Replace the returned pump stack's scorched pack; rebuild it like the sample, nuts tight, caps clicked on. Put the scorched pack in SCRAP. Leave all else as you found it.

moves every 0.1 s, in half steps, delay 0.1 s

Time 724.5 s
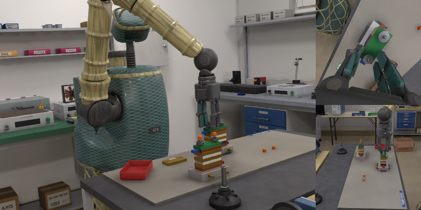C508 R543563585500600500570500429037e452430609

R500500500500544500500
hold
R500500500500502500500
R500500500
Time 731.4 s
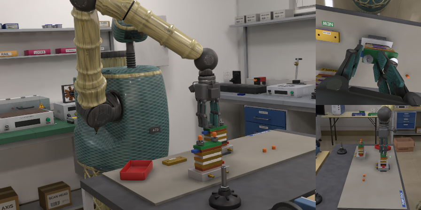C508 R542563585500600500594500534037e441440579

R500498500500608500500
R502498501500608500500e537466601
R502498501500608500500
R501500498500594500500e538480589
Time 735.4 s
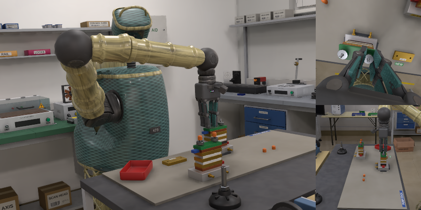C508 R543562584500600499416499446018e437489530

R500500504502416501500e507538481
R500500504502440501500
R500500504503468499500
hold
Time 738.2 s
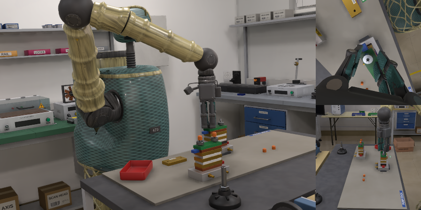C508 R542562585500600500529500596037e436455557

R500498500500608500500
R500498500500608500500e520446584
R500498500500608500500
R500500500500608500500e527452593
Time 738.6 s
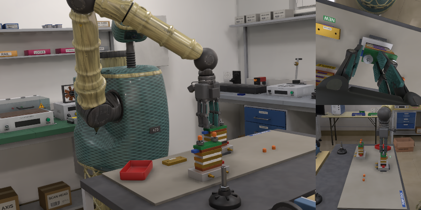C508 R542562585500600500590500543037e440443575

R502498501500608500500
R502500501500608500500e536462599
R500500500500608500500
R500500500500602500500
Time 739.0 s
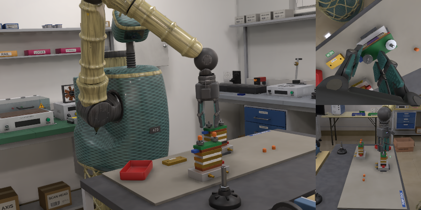C508 R543562585500600500593500462037e447433596

R500498500500582500500e533482578
R500498500500558500500
R498500499500530500500
hold
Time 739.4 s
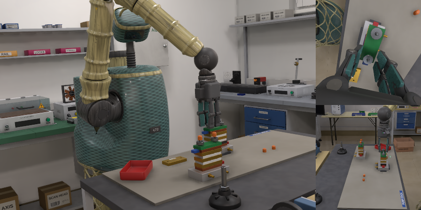C508 R543562585500600500552500415037e454429614

hold
hold
R500500500500500500463
hold
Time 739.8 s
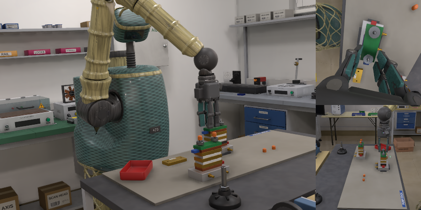C508 R542562585500600500549500413037e455428615

hold
hold
R502500501500492500500
R502500501500466500500
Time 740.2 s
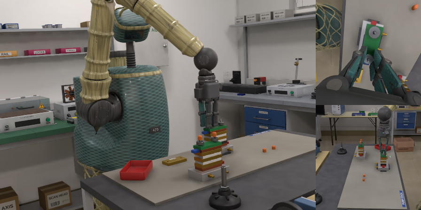C508 R542562585500600500549500413018e454428615

R502500501500438500500e471512434
R502500501500414500500
R502498501502398501500e458530395
R501498503502390501500
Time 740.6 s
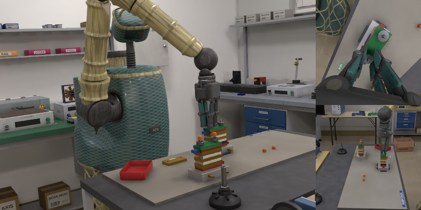C508 R542562585500600499580500441018e450431604

R501498503503390499500e460544389
R501498503503390499500
R501498503503390499500e469554395
R501498503502390501500e472560398
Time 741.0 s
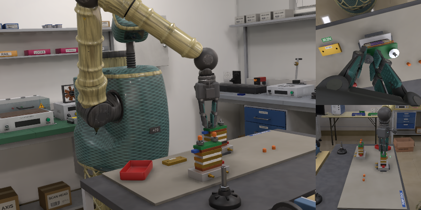C508 R542562585500600499598500519018e442439582

R501498503502390501500
R501498503503390499500e481562412
R500498504503390499500e484564417
R500498504503388499500
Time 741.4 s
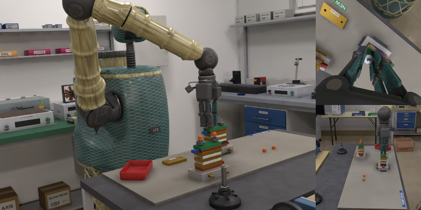C508 R542562584500600499553501585018e437451562

R500496504501388498500e489566432
R500496504501390498500
R500496504503390499500e496562443
R500496504502390501500e499562446
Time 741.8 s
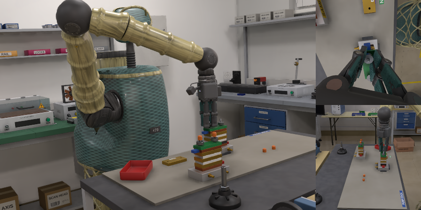C508 R542562584500600499473501596018e435464548

R500496504502390501500
R500496504503390499500e501556458
R500498504501390498500e503558458
R500500504501390498500
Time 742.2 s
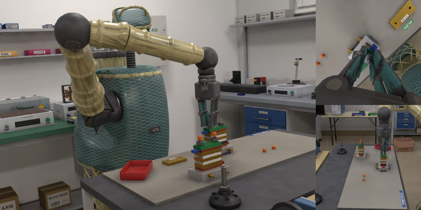C508 R542561584500600500411500545018e435476538

R500500504502392501500e506552468
R500500504502392501500
R500500504500390500500e506548472
R500498504501390498500
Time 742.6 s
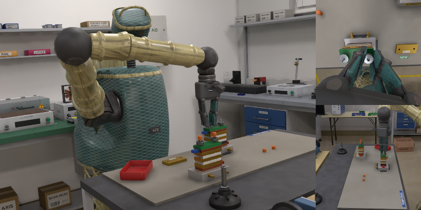C508 R542561584500600500406500465018e436487531

R500500504503396499500e507548475
R500500504502414501500
R500500504500440500500
R500500504500468500500
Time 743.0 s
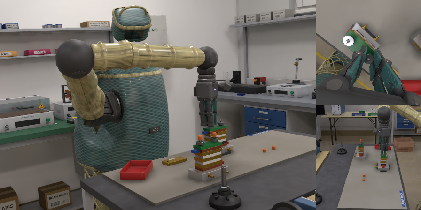C508 R542561584500600500455500410018e438496527

hold
hold
R500498504
R500484504e498502499
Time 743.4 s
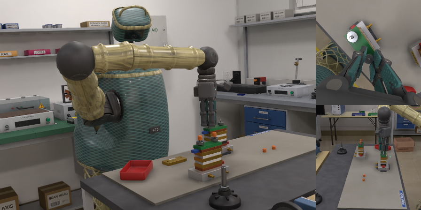C508 R542561584500600499468499405018e438497526

R501470503500502500500
R504462501500512500500
R511462498500526500500
R532476482502552501500
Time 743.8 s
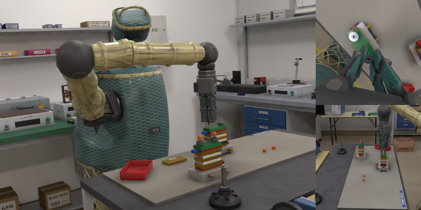C508 R543556584500600499465499406018e438495527

R550496468502580501500e524474515
R561514461500596500500e535478515
R564528460498602499500e540478519
R561540463498604499500e542480520
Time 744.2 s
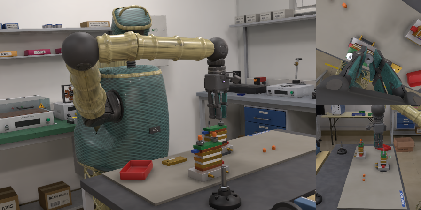C508 R552554578499600501421500438018e443490530

R556548465498606499500e541482517
R548558469498606499500e541484517
R541566475498606499500e541486517
R533572480498606499500e538488518
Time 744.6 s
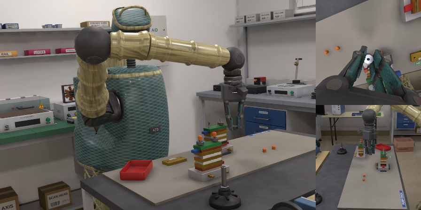C508 R565565571499600501401499513018e452486534

R525574484498600499500e536490518
R514572490500580500500e530496511
R507566494500554500500e524504505
R503552499500528500500e517508500
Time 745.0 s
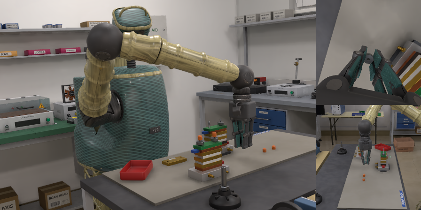C508 R570581567500600500434499576018e460484538

R500534500e510508497
R499516502e503504497
R499504502e501502498
R499502502500500500500e500502500
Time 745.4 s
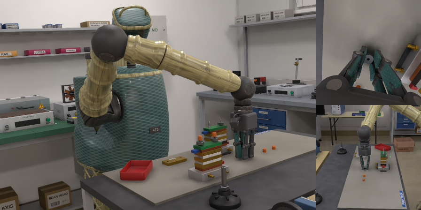C508 R571589567500600500444500583018e463486538

hold
R499502502500500500524
hold
hold
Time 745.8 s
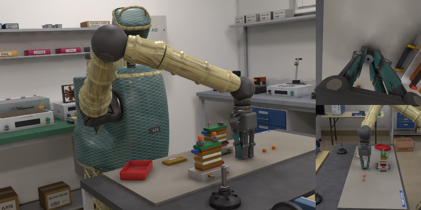C508 R571589567500600500445500583020e463486538

hold
hold
hold
R500484500500508500500
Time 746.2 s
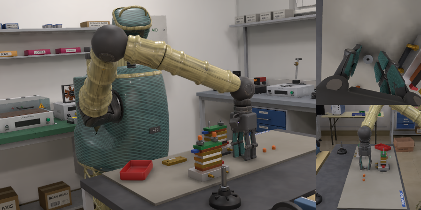C508 R570589567500600500445500583042e463486538

R500468500500522500500
R499454502500554500500e491460524
R499448504500586500500e492444538
R497444508500602500500e493432548
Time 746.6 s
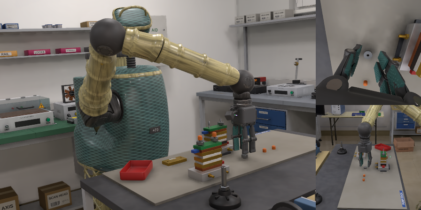C508 R570582567500600500472500596042e462481541

R496442511500608500500e494426557
R491444514501610503500e493424566
R489446517502610501500e493424572
R487448523500610500500e492424578
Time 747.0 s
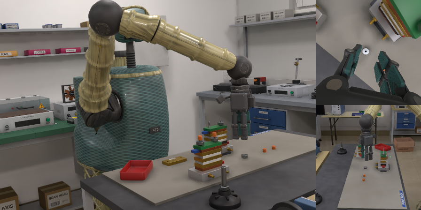C508 R569569570500600500551500586042e460465553

R483450528499610502500e493424587
R482454532502610501500e493428593
R480460535502608501500e492430602
R477466538500608500500e496434609
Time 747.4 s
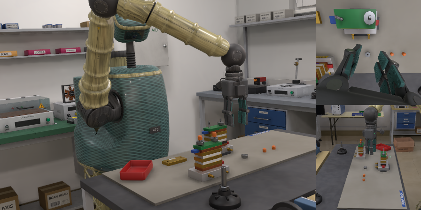C508 R565559576501600500598499519042e458448572

R475472544499610502500e499438617
R473478545502610501500e501444624
R472486547502606501500e503452625
R473496545500588500500e506466611
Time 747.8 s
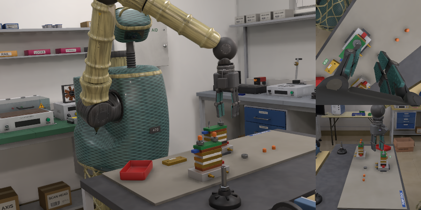C508 R559554585500600500580500440042e458435598

R476510540500566500500e508478588
R484526526502536501500e513492545
R492538510501512503500e520504510
R497542501e522508493
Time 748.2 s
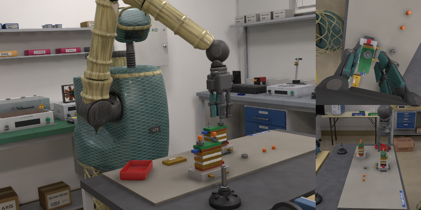C508 R555557593500600500549500413042e459429617

R500536500e518506492
R501520503
hold
hold
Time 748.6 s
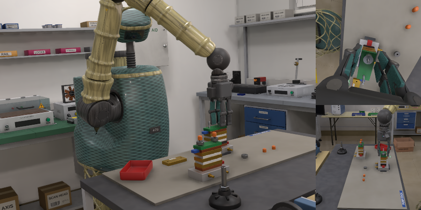C508 R555563593499600500549500413042e464431615

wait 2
R500500500500500500460
R500500500500500500460
R500500500500500500460
R500498500500500500471
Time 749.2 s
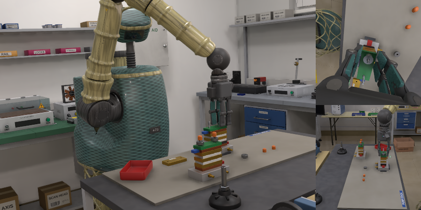C508 R555563593499600500549500413038e464431615

hold
hold
R502498501501496498500
R502498501499470497500
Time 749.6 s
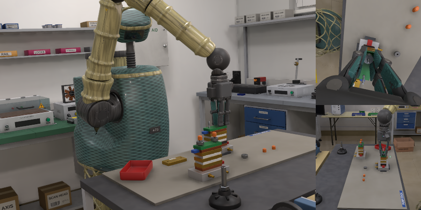C508 R555563593499600500550500413018e464431615

R502498501498440499500e479510441
R502498501500416500500
R501498503503398499500
R501498503503390499500e469534388
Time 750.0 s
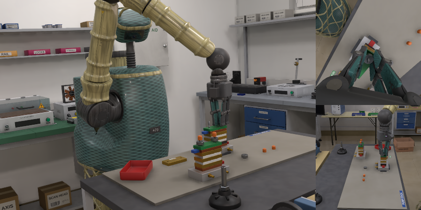C508 R554563593499600499585500447018e460433605

R501498503502390501500e472542387
R501500503502390501500
R501500503503390499500e478554394
R501500503503390499500
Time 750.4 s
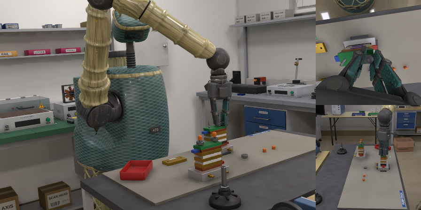C508 R555563593500600499596501527018e454440583

R501500503503390499500e485562403
R500500504502390501500
R500500504502390501500e490566417
R500500504503390499500
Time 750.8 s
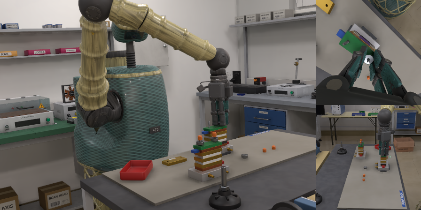C508 R555563593500600499545501589018e451452564

R500500504503390499500e497568428
R500500504502390501500
R500500504502390501500e501564441
R500500504502390501500
